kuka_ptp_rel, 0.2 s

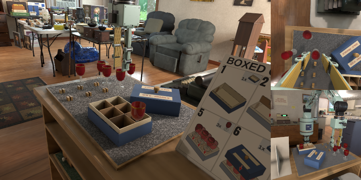R joints 3 62 66 0 53 1, 1022 -56 930, 0 0 -100, -8 -100 0, 56. Torso joints 219. Base. Camera 514 -716 1169, 62 68 -40, 76 -65 7

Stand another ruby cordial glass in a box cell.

PTP_REL {A1 0.01, A2 0.79, A3 0.18, A4 0.00, A5 -0.97, A6 -0.01}
